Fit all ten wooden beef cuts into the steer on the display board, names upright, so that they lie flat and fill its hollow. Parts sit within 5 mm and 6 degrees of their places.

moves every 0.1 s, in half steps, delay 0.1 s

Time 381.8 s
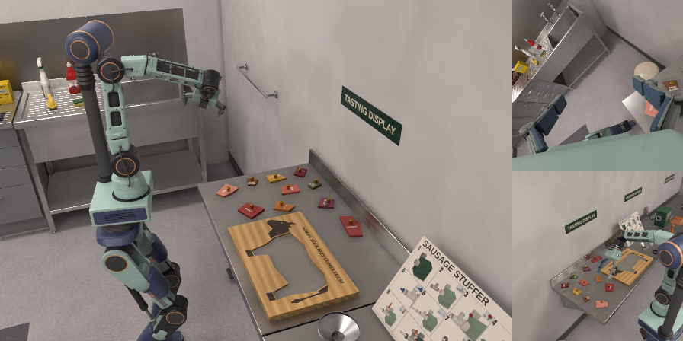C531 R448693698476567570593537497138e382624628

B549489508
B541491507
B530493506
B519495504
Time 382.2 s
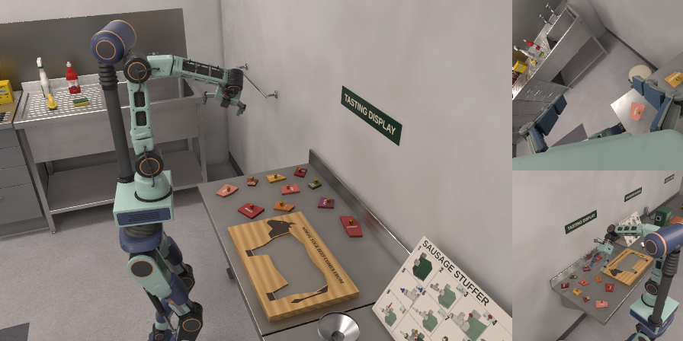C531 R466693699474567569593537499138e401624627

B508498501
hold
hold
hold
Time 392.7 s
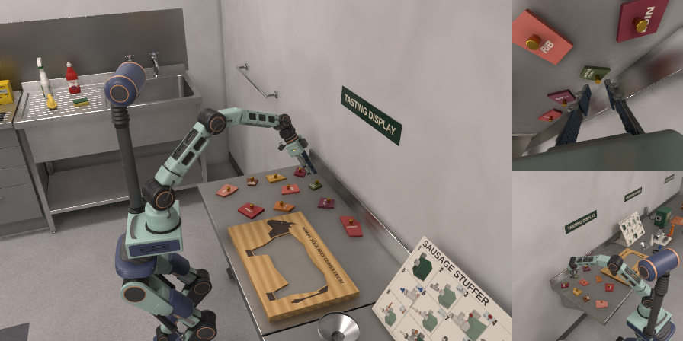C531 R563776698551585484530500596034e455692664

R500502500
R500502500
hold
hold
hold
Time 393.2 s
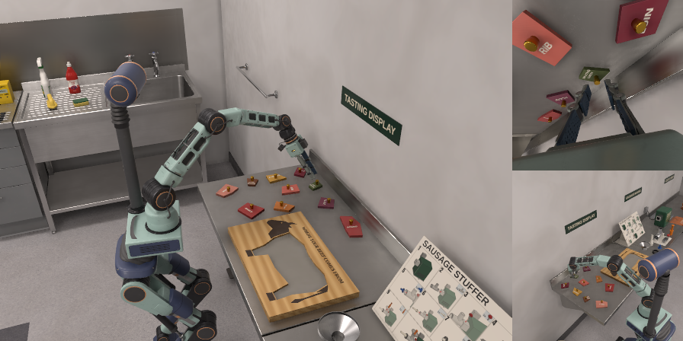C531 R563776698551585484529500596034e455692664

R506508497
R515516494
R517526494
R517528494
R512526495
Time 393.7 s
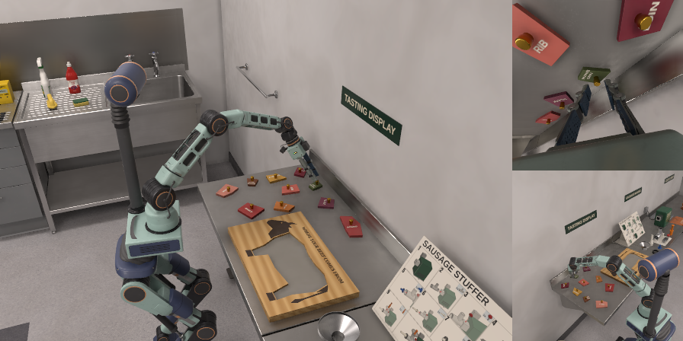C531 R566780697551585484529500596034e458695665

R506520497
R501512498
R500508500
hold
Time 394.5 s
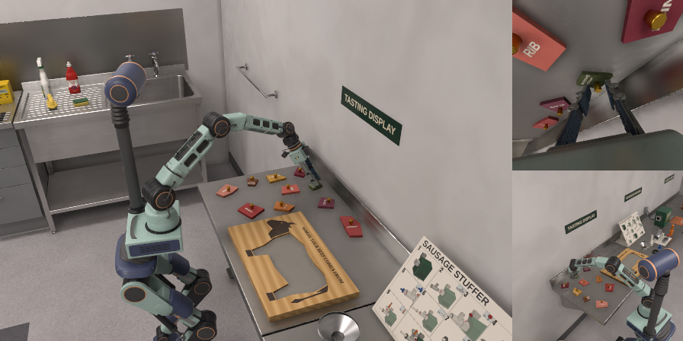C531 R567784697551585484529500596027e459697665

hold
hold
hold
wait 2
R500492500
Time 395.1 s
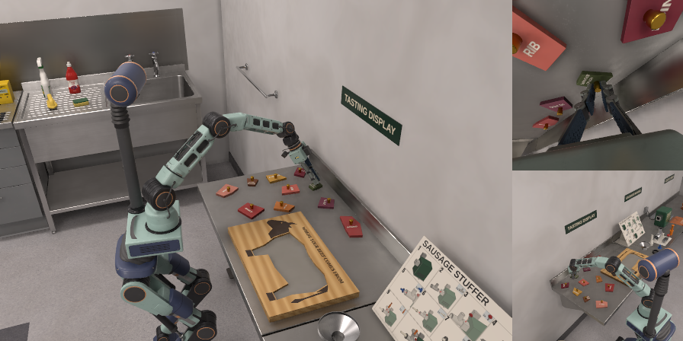C531 R567784697551585484529500596015e459697665

R501480498
R498462492
R494450483
R488442464500502500500
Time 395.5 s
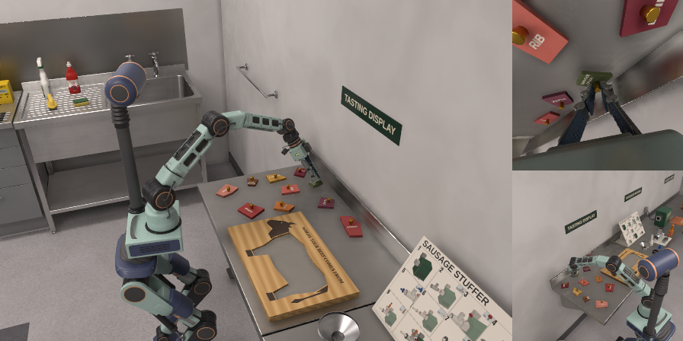C531 R566777695551585485529500596015e457693663

R484440443
R479448424499504502500
R474460407
R472478402500504500500
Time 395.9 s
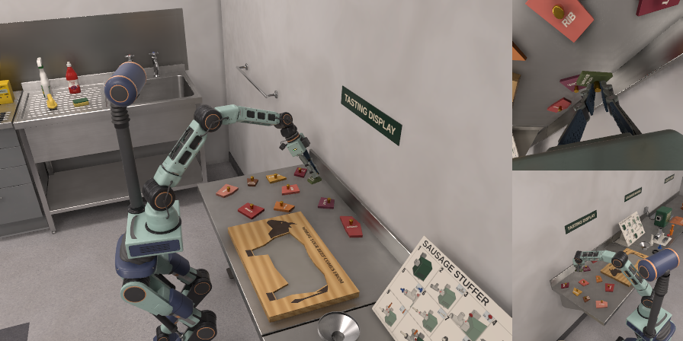C531 R563767682551585483531500595015e452686657

R472490399500504500500
R472498399499504502500
R472500399499504502500
R472500399500504500500
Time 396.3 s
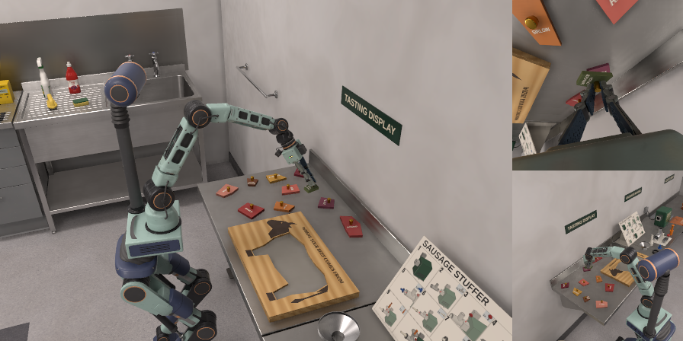C531 R557765659550585482533500594015e444676646

R472500399500504500500
R473500400499504502500
R472500399499506502500
R471498401
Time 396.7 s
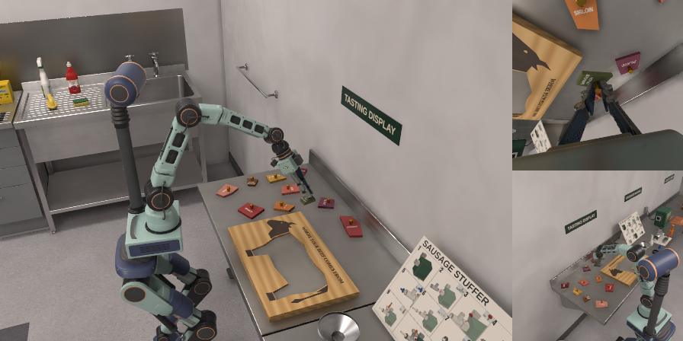C531 R550765635549585481537500593015e435670635

R472498399500504500500
R473500400500504500500
R472500399497504501500
R472500399497504501500
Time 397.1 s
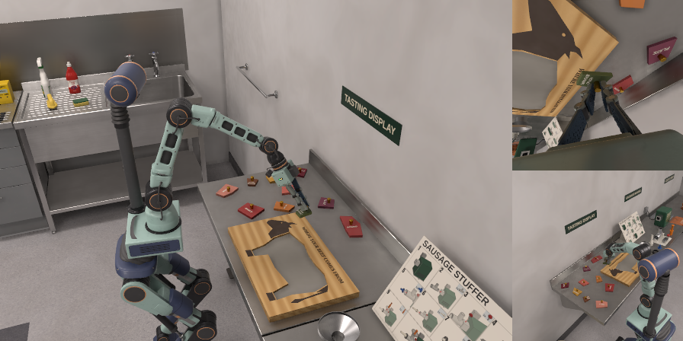C531 R544765615549585480539500592015e430668630

R473500400500504500500
R472500399500504500500
R471498401500504500500
R472500399499504502500
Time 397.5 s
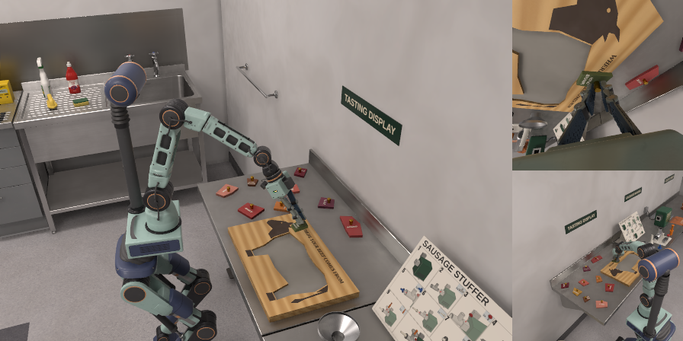C531 R538765593549585478541500591015e427666624

R472500399499504502500
R473500400498504499500
R472500399498504499500
R472500399500504500500
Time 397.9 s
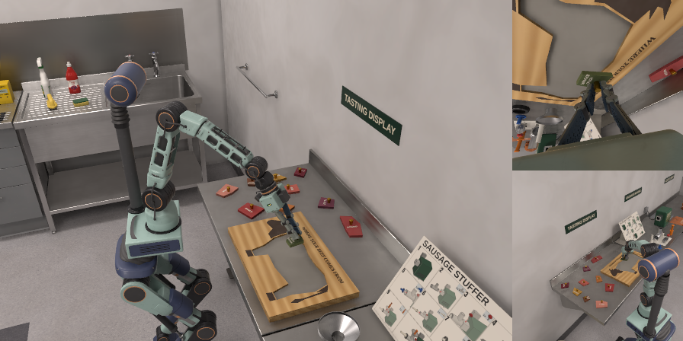C531 R532765570548585476544500590015e425666619

R472500402500504500500
R471502401498504499500
R472504399498504499500
R473514400500504500500
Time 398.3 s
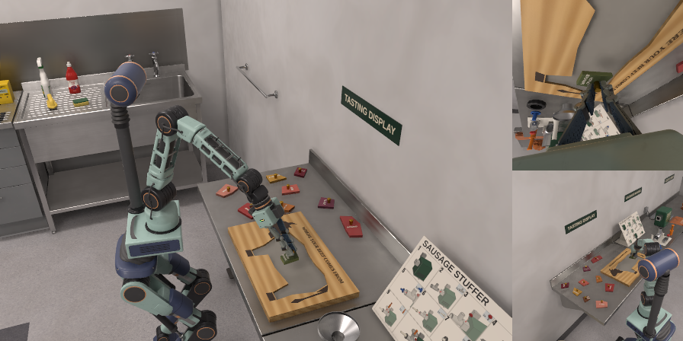C531 R524765545547584475547500588015e427668610

R475524406499504502500e511516449
R477526418498504499500e509516452
R482524435
R487520458
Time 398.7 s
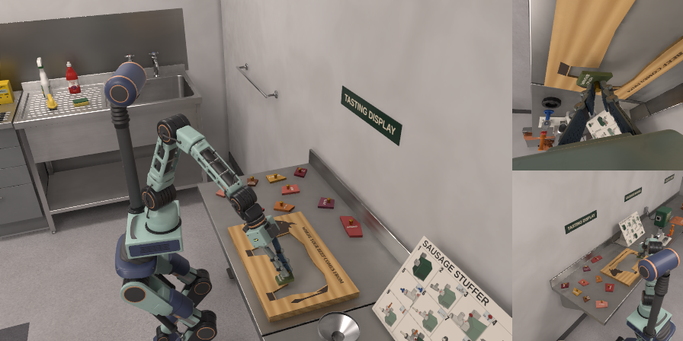C531 R520771527547584474549500587015e430672600

R493516475499502502500
R496510491
R500506500
hold
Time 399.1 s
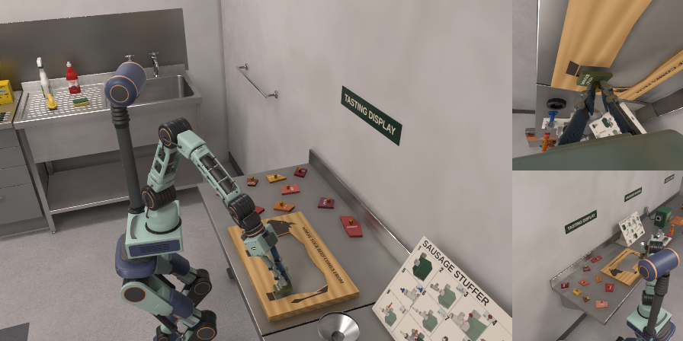C531 R519773524546585473550500587015e431673597

hold
R500500500
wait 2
R501508498500498500500
R504514497
R504516497
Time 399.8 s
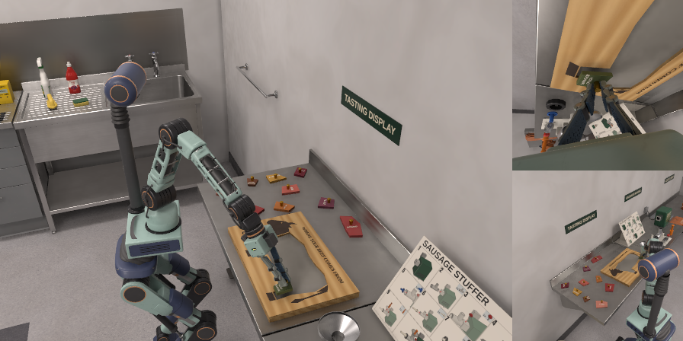C531 R519775524546585474549500587015e431673596

R503512499
R500512500
R497514498
R494512499500498500500
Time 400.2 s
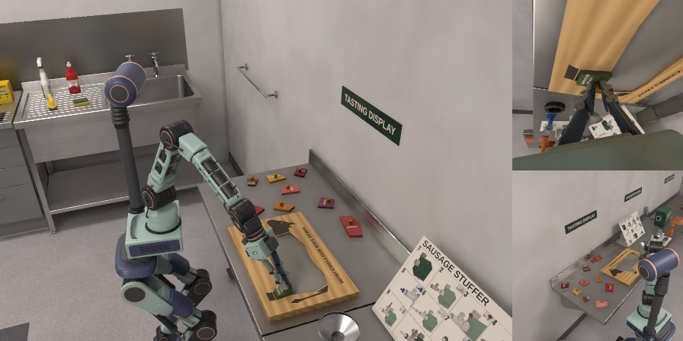C531 R519777524546585474549500587015e432674596

R494508499
R497504498
hold
hold
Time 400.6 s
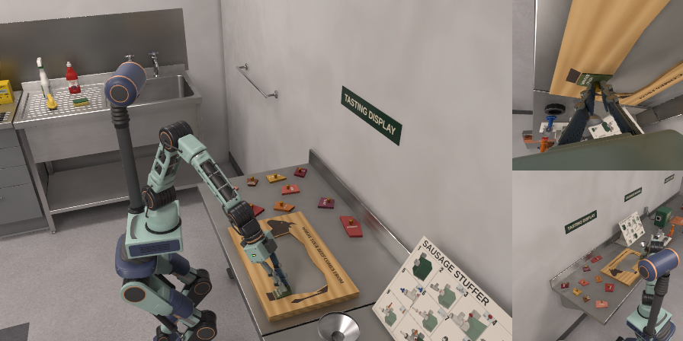C531 R518779523546585474548500588015e432674594

R500500500
hold
hold
R500500500500500500519
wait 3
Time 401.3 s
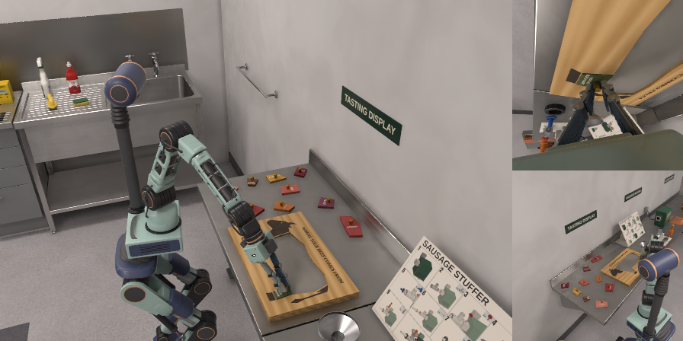C531 R518779523546585474548500588023e432674594

hold
hold
R500496500
R500490500
R503478504
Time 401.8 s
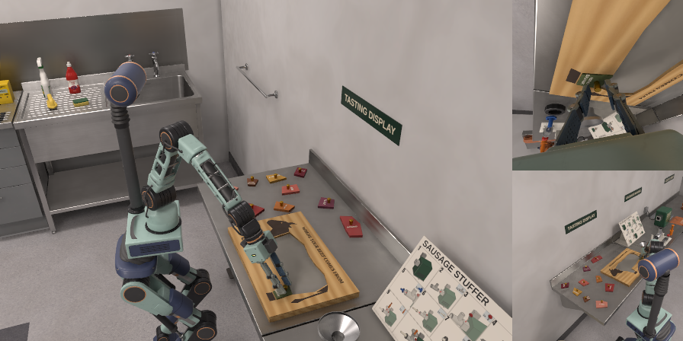C531 R518779523546585474548500588034e432674595

R507466508500498500500
R515460522500492500500
R527458538500486500500
R542464556500480500500
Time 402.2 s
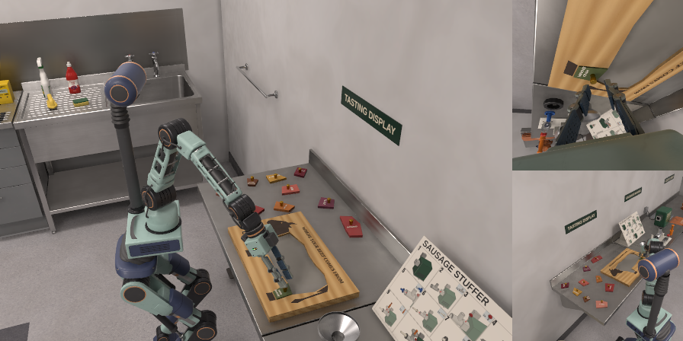C531 R521771527547585476545500590034e430672598

R552474571500476500500
R559486579501474498500
R561494583501474498500
R561500583501472498500
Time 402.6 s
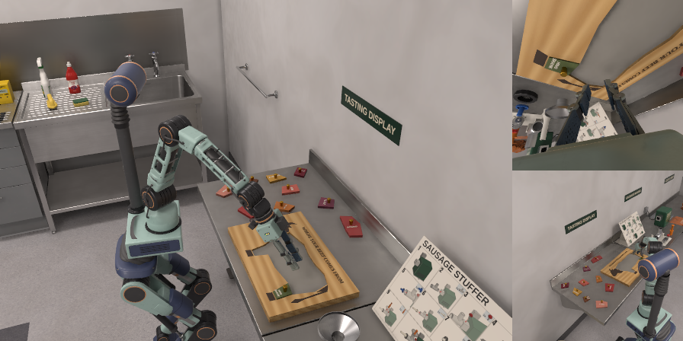C531 R533766543551584485528500596034e431672601

R563502584501472498500
R563500584501472498500
R563500584498472499500
R561500583498472499500
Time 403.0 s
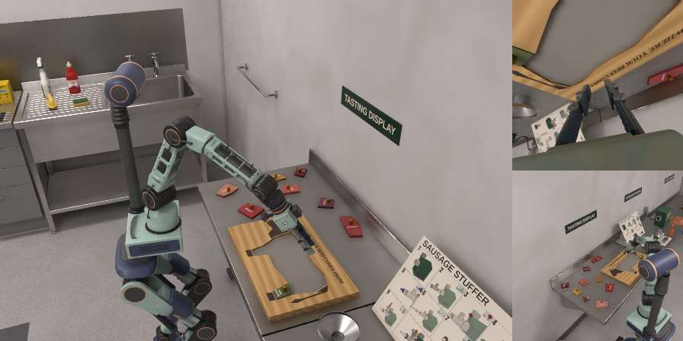C531 R546766561554584496507500600034e437674601

R565500585501472498500
R563500579501472498500
R563500584501472498500
R563502584501472498500
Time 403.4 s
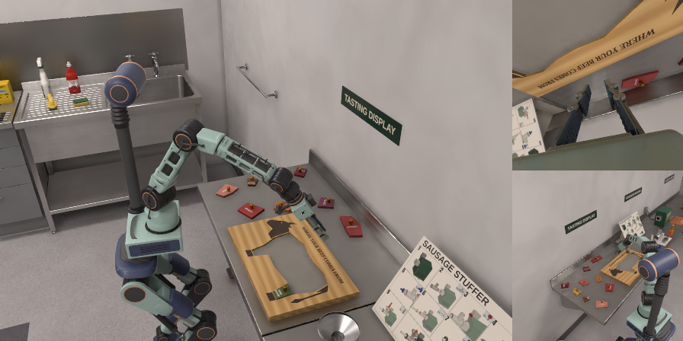C531 R561766579554584508485500599034e445679600

R563504584501472498500
R562512581501472498500
R565520585502472497500
R562528578501474498500
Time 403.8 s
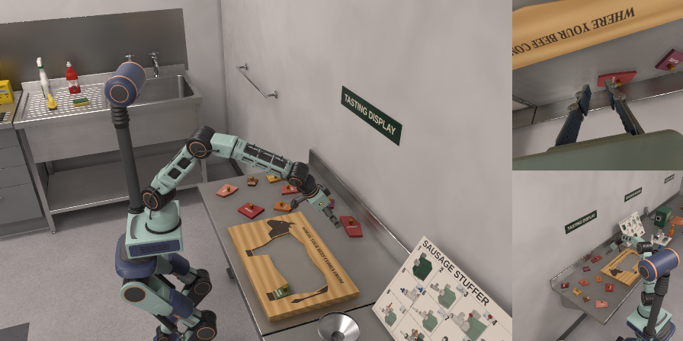C531 R575768598551584520464500593034e457687600

R557530573501474498500
R548528561501480498500
R536522546501486498500
R522514526499490497500
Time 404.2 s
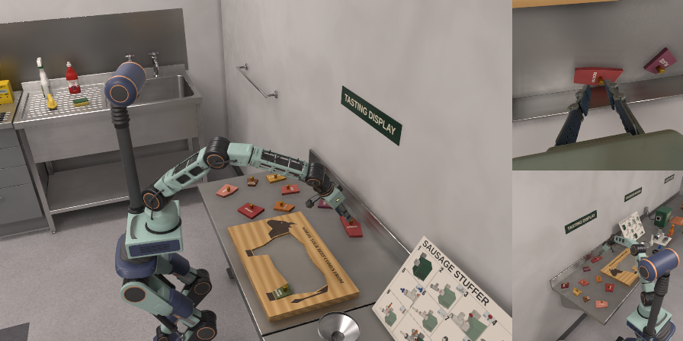C531 R586775613547583529449499586034e468698602

R509508512
hold
R500500500
hold
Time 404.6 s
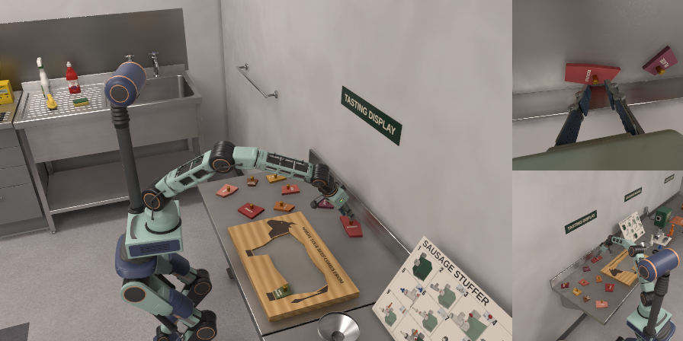C531 R588776616547583530446500584034e470700602

hold
R506508501
R511518504
R515526506
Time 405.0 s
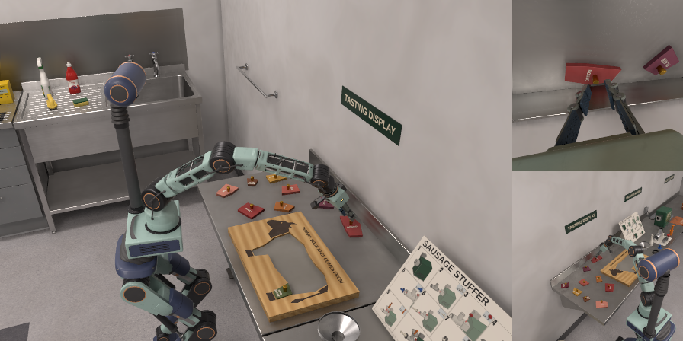C531 R590778616547583530446500584034e471701602

R515528506
R511526504
R506522501
R503510499
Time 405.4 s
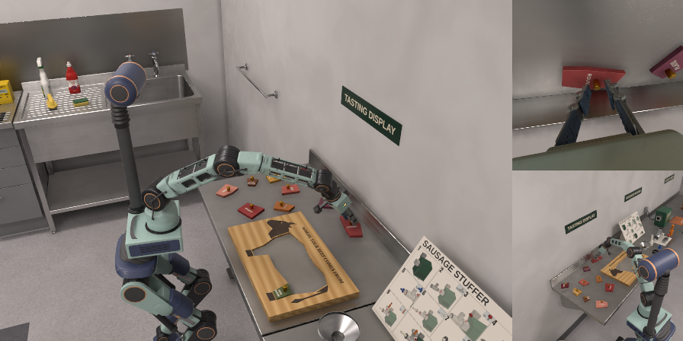C531 R592783617547583530446500584034e473705603

R500506500
hold
hold
R500500500500500500474
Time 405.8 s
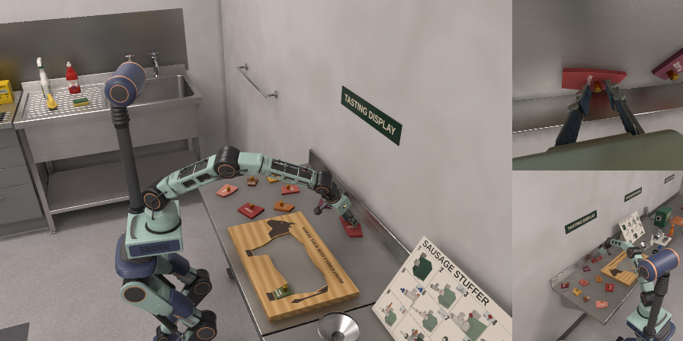C531 R592784617547583530446500584034e474705603

hold
hold
hold
hold
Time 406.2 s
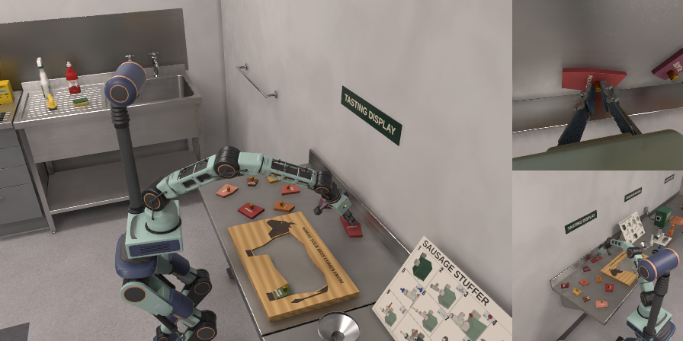C531 R592784617547583530446500584015e474706603

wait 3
R500490500
R500480500
R496462495500502500500
R492450486500506500500
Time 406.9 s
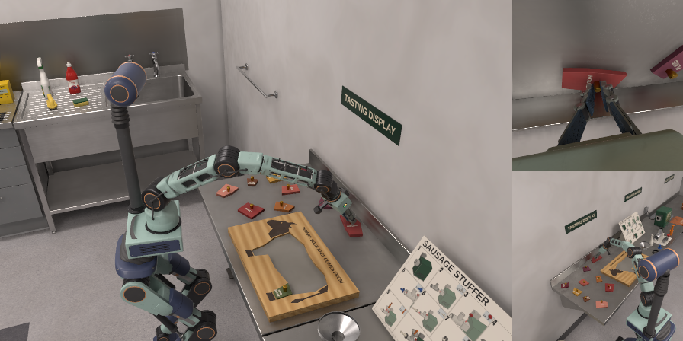C531 R592782617547583530446500584015e473704603

R480440470500514500500
R470440456500522500500
R461446439500528500500
R455458429502532501500
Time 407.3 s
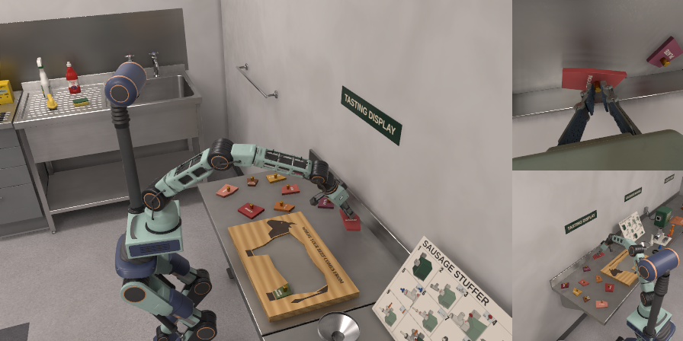C531 R587769609551583524457500590015e464693603

R450474422502536501500
R450488422500538500500
R449496419499538502500
R450498422499536502500
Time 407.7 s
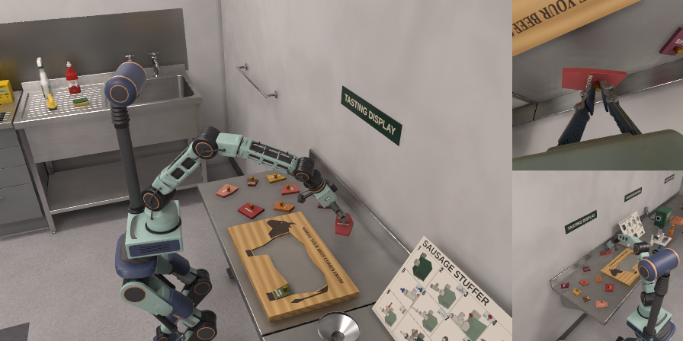C531 R576764592556582509484500599015e453683604

R451500420499538502500
R451500420499538502500
R450500422499538502500
R451500420499538502500
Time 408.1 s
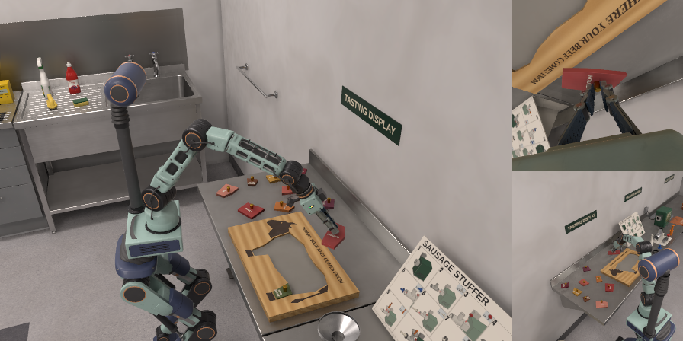C531 R565764574555583493512500599015e447678607

R453500421500538500500
R451502420500538500500
R451502420499538502500
R453506421499538502500
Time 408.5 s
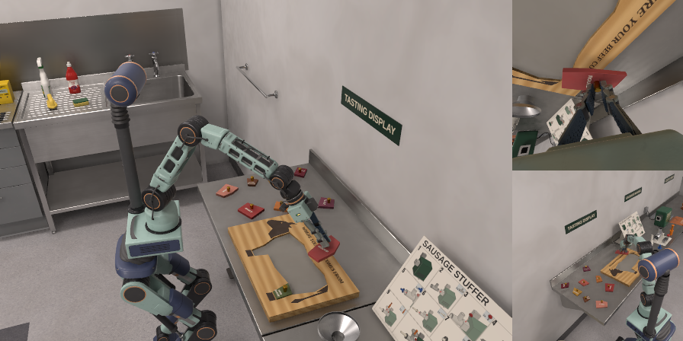C531 R556764558552583480537499593015e445676609

R455516420499538502500
R455526424498536499500
R462530437498530499500
R471528449499524502500
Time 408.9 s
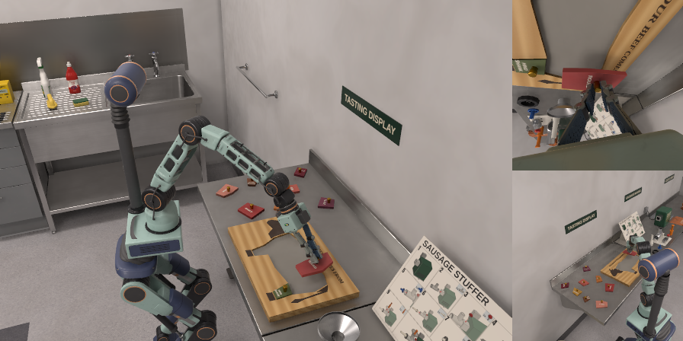C531 R544768539543583464564500577015e447677610

R484524468499514502500
R491518483500508500500
R494510494
R498506499
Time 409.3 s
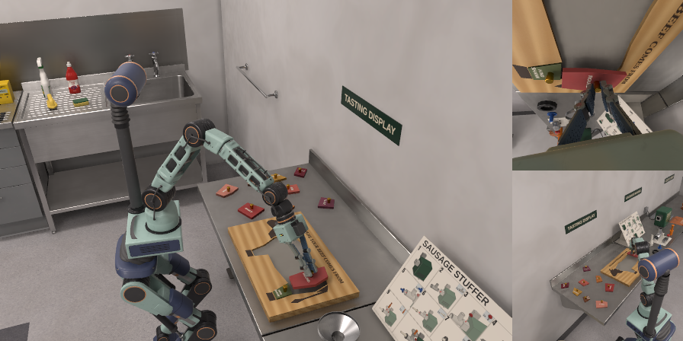C531 R541773533539583460571500570015e449679610

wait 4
R500500500
hold
hold
R500504500
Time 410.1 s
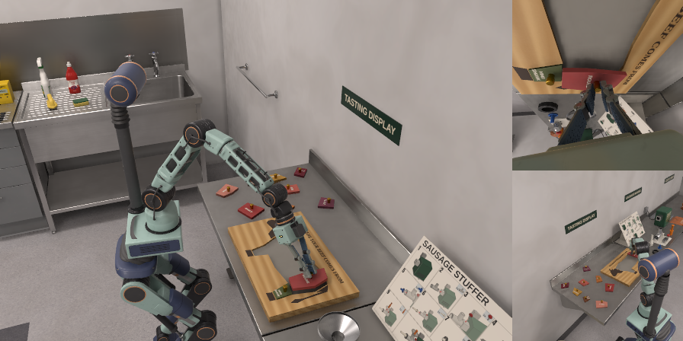C531 R541774533539583460571500570015e450679610

R499510497
R499512497
R500512500
R500512500
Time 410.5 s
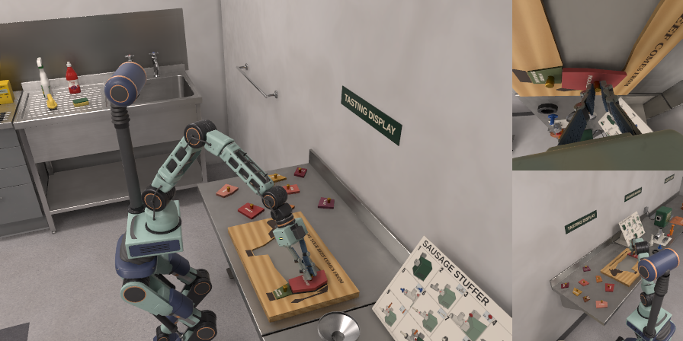C531 R541776533539583460571500570015e451680609

R500514500
R501512498
R501508498
R501504498
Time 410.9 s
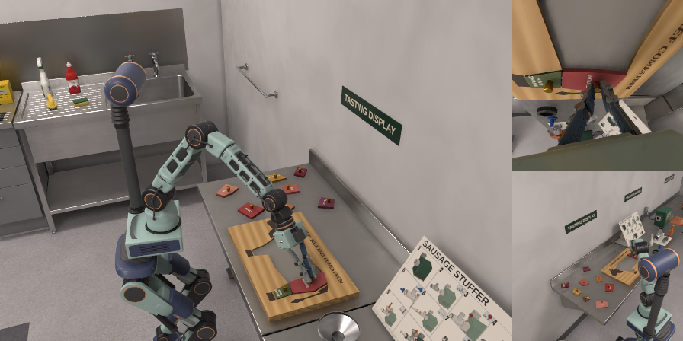C531 R541779533539583460571500570015e452681609

hold
hold
R500502500500500500519
hold
hold
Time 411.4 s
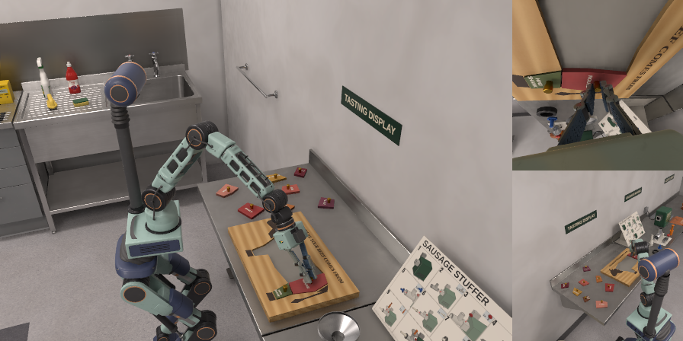C531 R541779532539583460571500570018e452681609

hold
hold
hold
R500496500
R500488500
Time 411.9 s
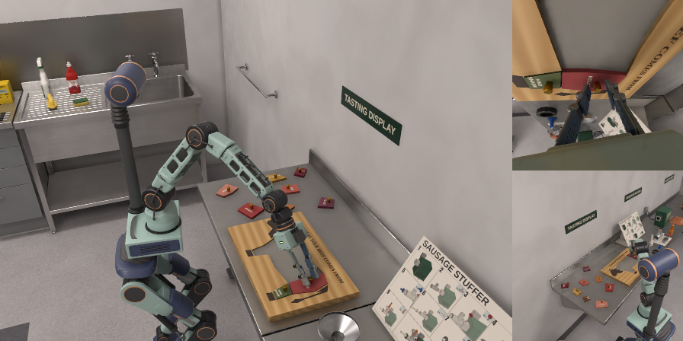C531 R541779532539583460571500570034e452681609

R498478503
R495466509500496500500
R492460523500490500500
R486458541502484501500
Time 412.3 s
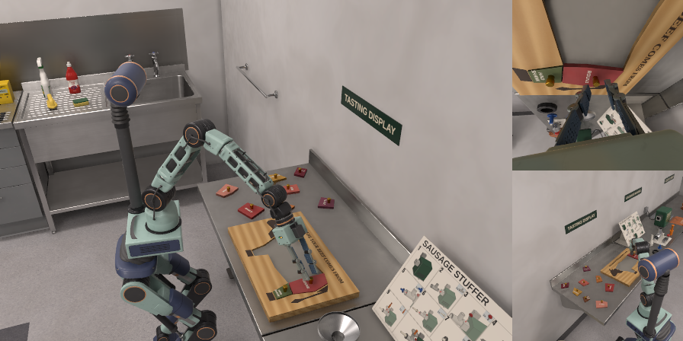C531 R540772535541583462569500573034e447677610

R482464561501476503500
R476472576501468503500
R473484586503464504500
R471494589503464504500
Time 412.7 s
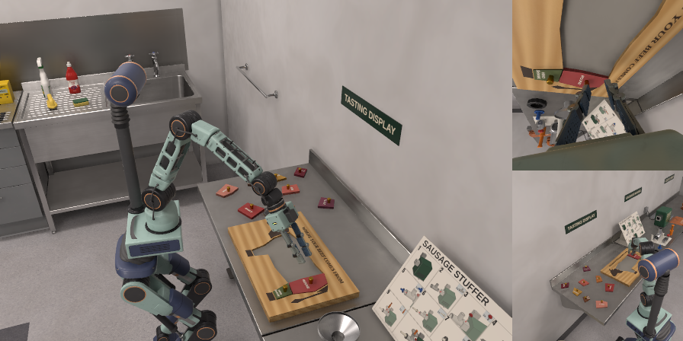C531 R536766548546584470554501584034e438672612

R471500592503464504500
R471500592503462504500
R472500590503462504500
R472500590503462504500
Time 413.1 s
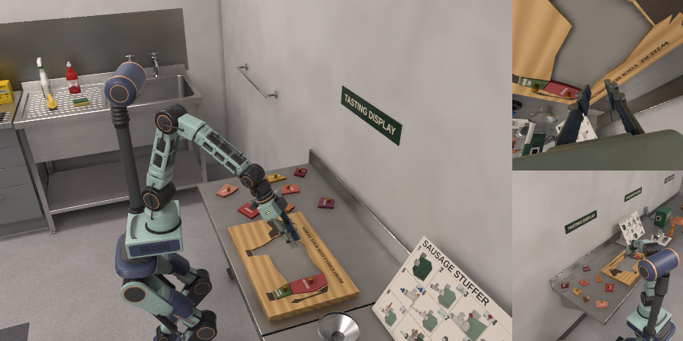C531 R529766568550585484528501596034e426667615

R474500591503462504500
R474500591503464504500
R474502591503464504500
R472500590500462504500
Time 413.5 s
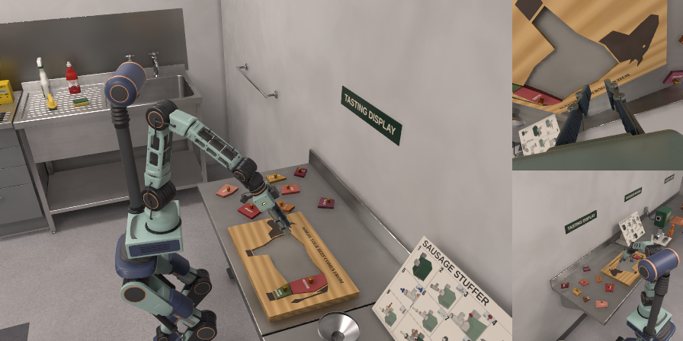C531 R523766590550586501498500600034e415664619

R472500590500462504500
R474500591500462504500
R476500592501462503500
R474500591501462503500
